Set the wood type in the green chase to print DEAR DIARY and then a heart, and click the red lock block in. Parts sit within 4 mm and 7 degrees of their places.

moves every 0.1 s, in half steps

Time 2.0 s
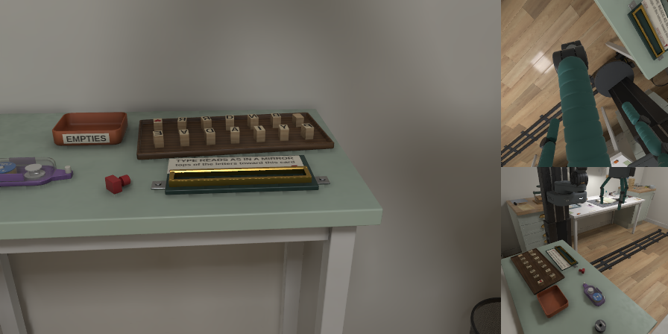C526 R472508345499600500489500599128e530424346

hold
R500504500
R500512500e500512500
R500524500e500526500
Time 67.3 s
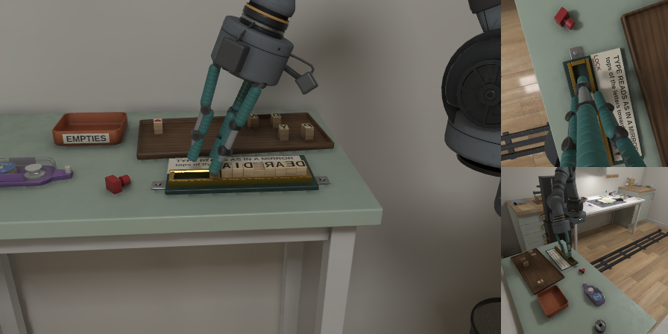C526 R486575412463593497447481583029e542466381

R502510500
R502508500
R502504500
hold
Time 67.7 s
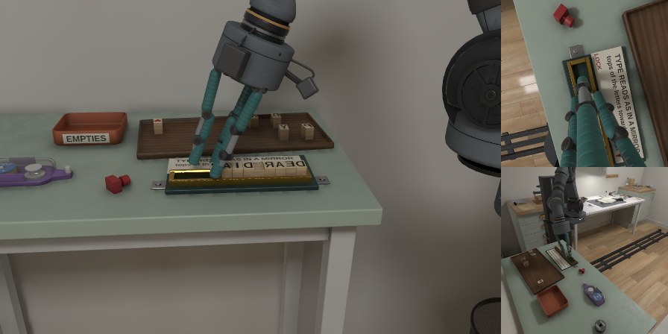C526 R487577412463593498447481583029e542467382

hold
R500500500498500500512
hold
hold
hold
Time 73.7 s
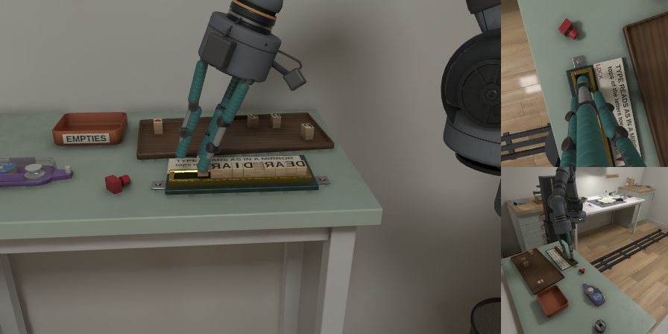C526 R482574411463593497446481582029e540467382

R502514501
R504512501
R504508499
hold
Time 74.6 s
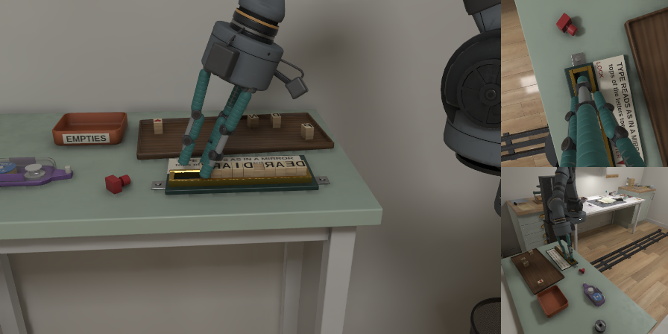C526 R483577412463593496446481582029e540468383

hold
hold
hold
hold
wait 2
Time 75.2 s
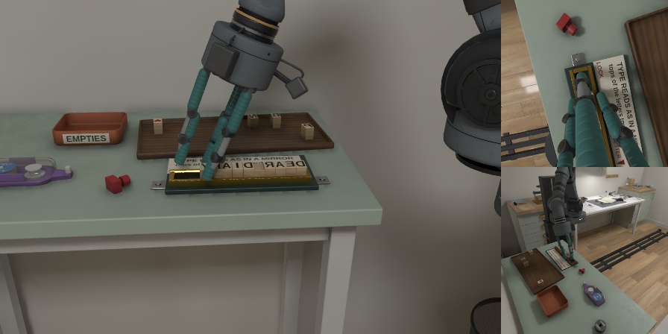C526 R483577412463593496446481582041e540468383

R500482502
R498466509
R484466535500498500500
R466478564500496500500
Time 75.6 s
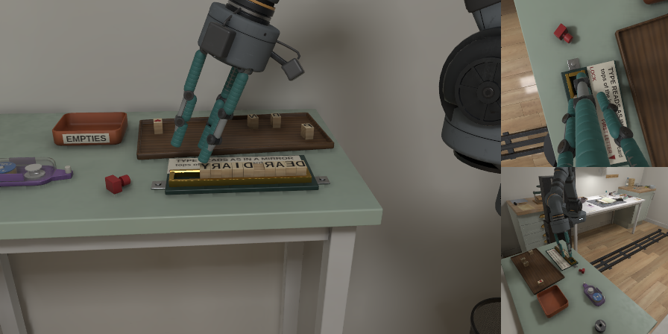C526 R481570417463593496445481582041e541467383

R456492587500496500500
R452498596500494500500
R450500599500494502500
R449500601500496502500
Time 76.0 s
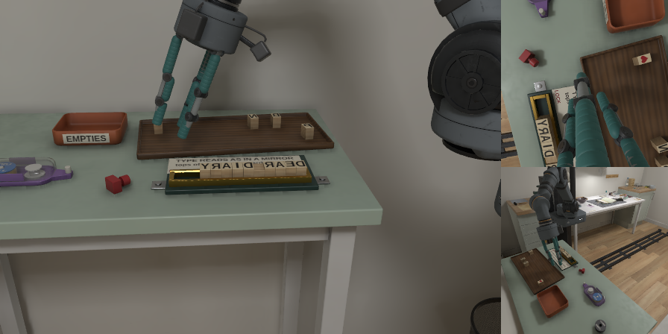C526 R470570437464593495442482579041e533474400

R449500601500494502500
R450502599501494504500
R454502590503496503500
R459502576503496503500
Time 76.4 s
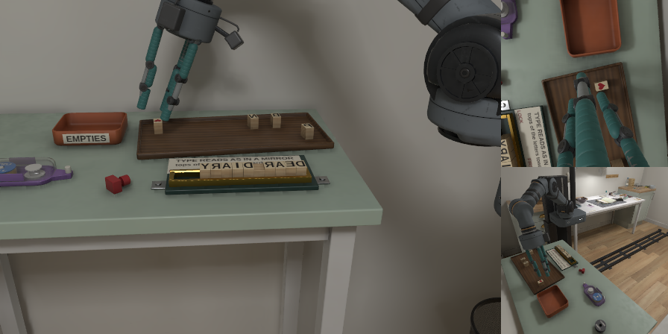C526 R460570458464593494439482577041e526488418

R471510550
R484520529
R492514510
R497504503500500502500
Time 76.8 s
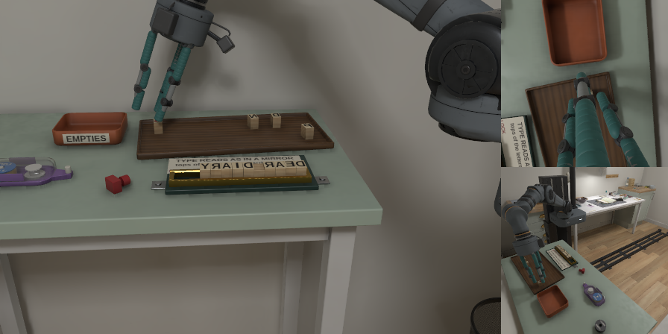C526 R456573463463593493438481576041e523496425

hold
hold
R500506500
R500514500
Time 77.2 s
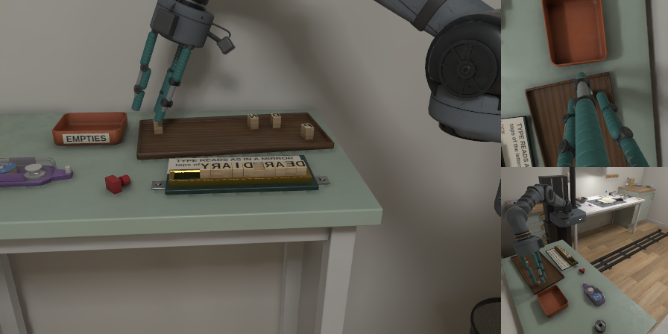C526 R456574463463593493438481576041e523496425

R500520500
R500518500
R500514500
R500508500500500500485
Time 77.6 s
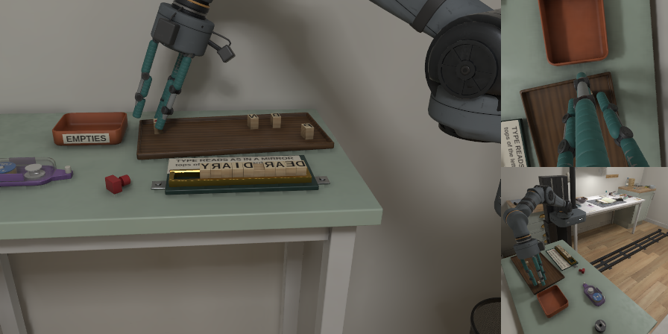C526 R456577463463593493438481576041e523497426

R500506500
hold
hold
hold
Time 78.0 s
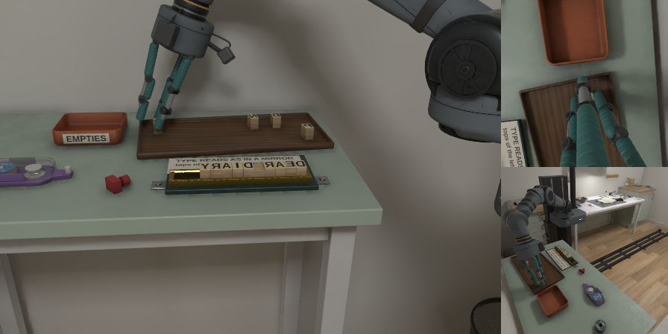C526 R456578463463593493438481576029e523497426

hold
R500482500500500500496
R501462498500504498500
R507452486492522494500
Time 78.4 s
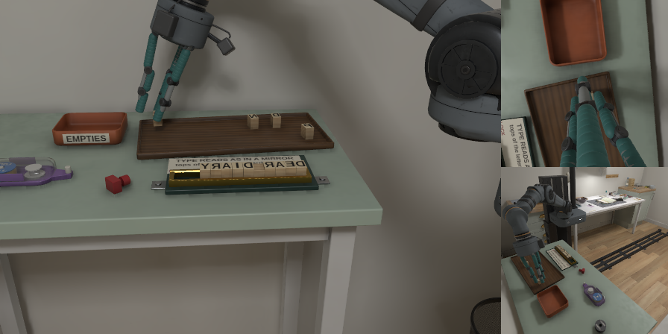C526 R457573463464593494441482578029e523496425

R512454472486544487500
R519474460480566478500
R521492452477580475500
R522502449479586474500
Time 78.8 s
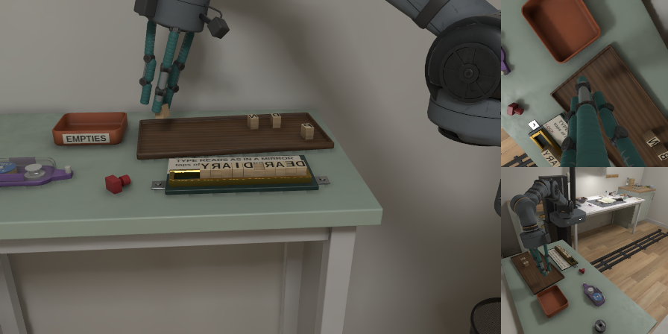C526 R460568455473596495479499598029e522491418

R524502449483586473500
R524500449487588474500
R525500451489590474500e479506456
R524502449494590475500
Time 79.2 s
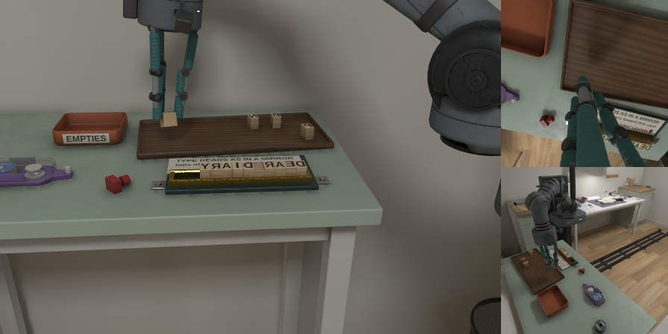C526 R466568444489599498545507589029e518490408

R522502449498590476500
R522500449502590477500
R523500451504590476500
R522500449507590478500
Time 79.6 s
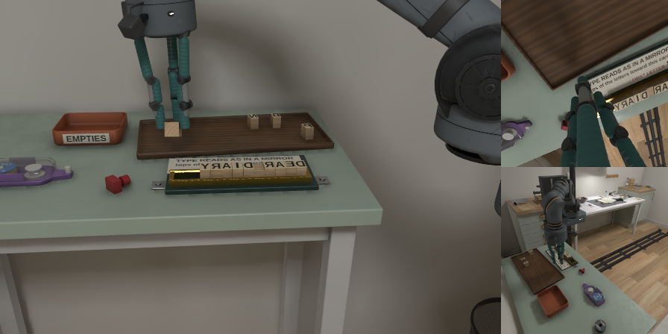C526 R471568432507600500594493533029e514490399

R522502449511590479500
R524500449516588480500
R524500449519588479500
R524500449521588478500
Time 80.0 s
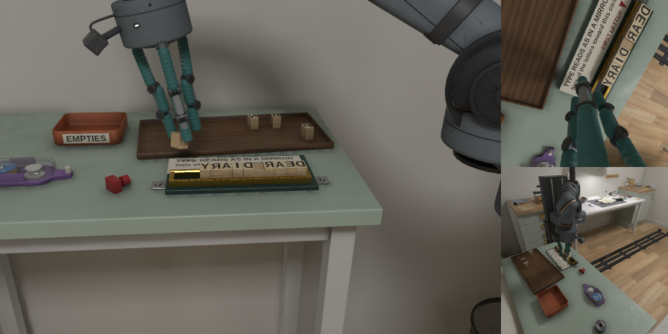C526 R477568421523597503592480465029e511492390

R523502451526586479500
R520506456527576483500
R517512461523564486500
R510522475514540490500
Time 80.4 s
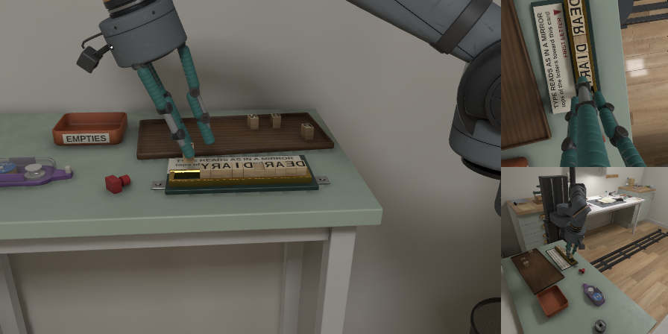C526 R481570412535594504558482421029e508495383

R506530490507518494500
R502522500
hold
hold
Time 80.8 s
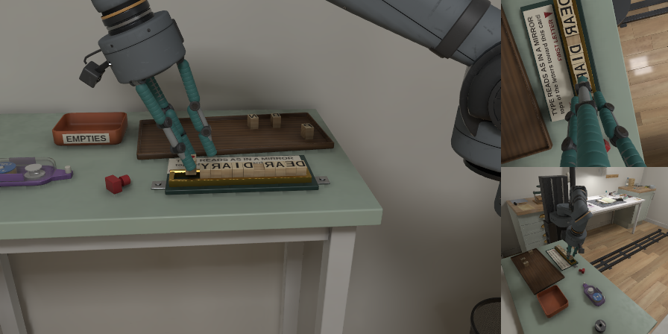C526 R481573411537593504554482418029e506498382

hold
R502504500499498502500
R504510501
R504512501
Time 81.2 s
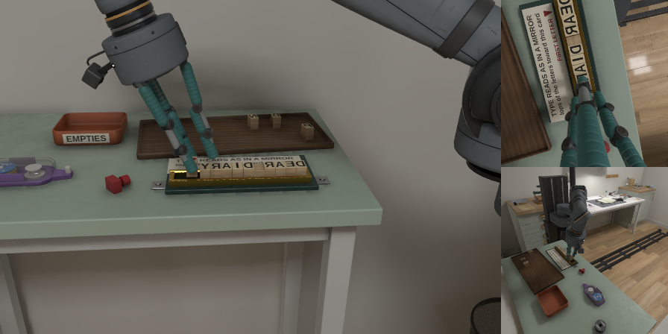C526 R482575411536593504555482419029e507497382

R502514501e501512496
R502512501
R504508499
hold
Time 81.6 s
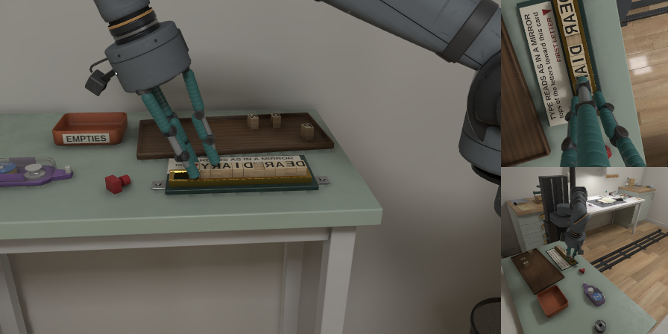C526 R483577411536593504555482419029e507499381

hold
hold
R500500500500498500512
hold
hold
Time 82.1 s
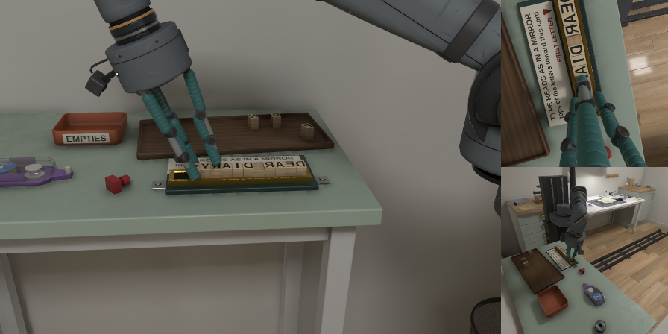C526 R483577411536593504556482419032e507499381

hold
hold
hold
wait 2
R498484500
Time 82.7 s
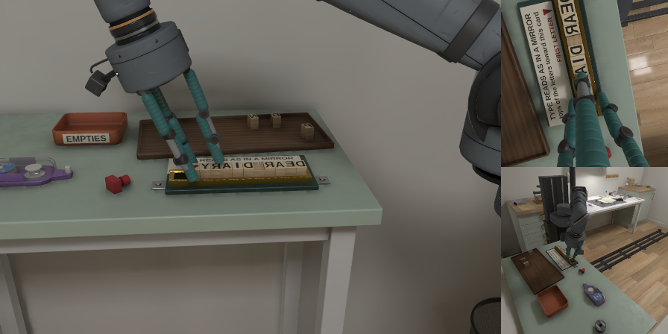C526 R483577411536593504556482419041e507499381

R494470500499496502500
R469468499493480512500
R441474496487462522500
R416486492483446529500
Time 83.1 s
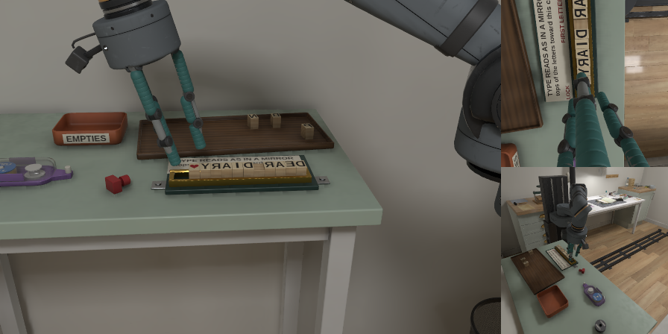C526 R473570411524597504573484433041e508495381

R401498492482438535500
R408506494488440534500
R425510496493450529500
R451518496497468519500
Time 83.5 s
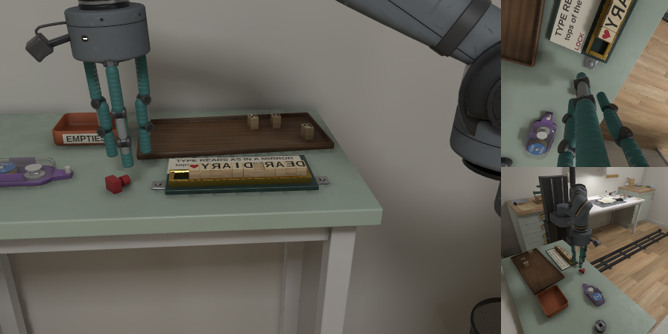C526 R457571409504600501594496466041e507496382

R477522498499486511500
R491516498
R498506500
R500502502500500502500
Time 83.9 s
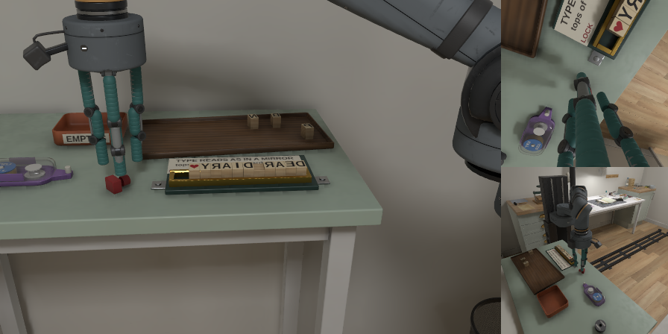C526 R454574409500600500596500472041e507498382

R500500500
hold
R500502500
R500510502
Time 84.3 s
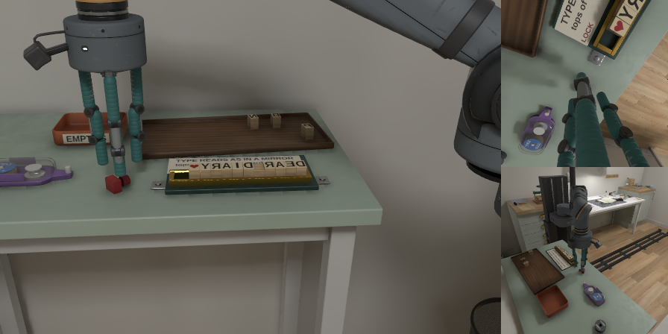C526 R454575409499600501596501473041e507497382

R500516502
R500520500
R500520500
R500516498
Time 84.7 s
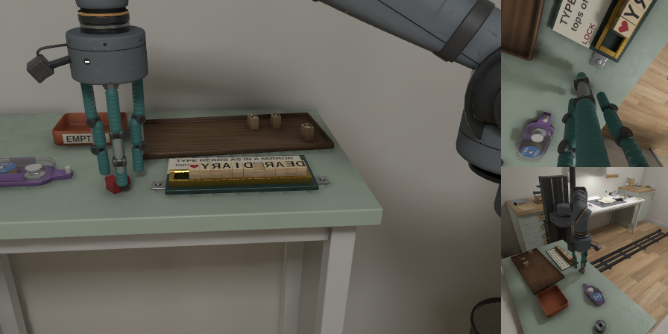C526 R454579409499600501596501472041e507499382

R500512500500500500484
hold
R500502502
hold
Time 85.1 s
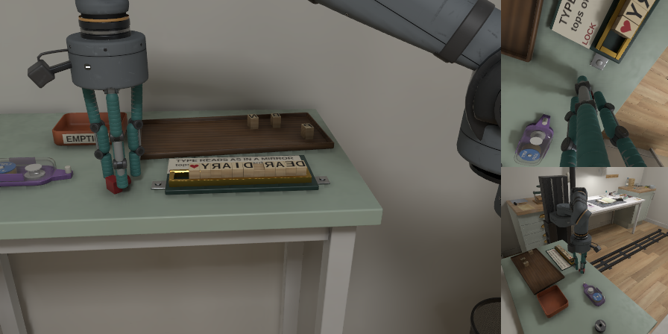C526 R454580409499600500596501472030e506500382

hold
hold
R500500500500500500495
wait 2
R500482500
R500462502502498501500
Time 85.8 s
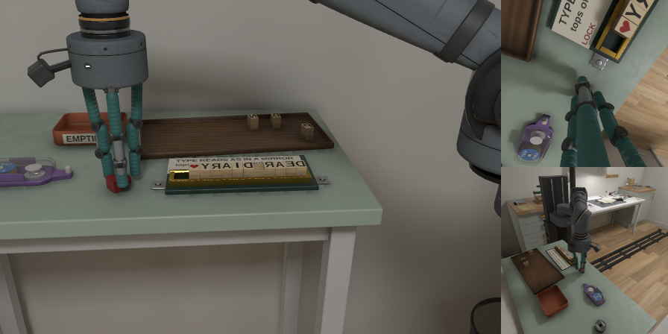C526 R454579409499600501596501472029e507499382

R510450508513490501500
R520450514525478500500
R530470521538468497500e534468432
R538492528548462494500
